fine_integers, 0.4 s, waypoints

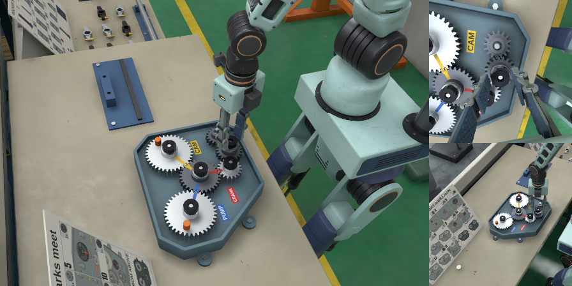R 299 -32 101, 0 0 -100, -91 -41 1, 40. Base. Camera 605 551 828, -27 -60 -75, -94 34 7
29856,-3187,10127,26375,-16972,-33,4045,0,0,0

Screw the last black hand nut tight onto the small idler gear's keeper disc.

29910,-3150,10124,26438,-16974,32,1821,16,-25,4
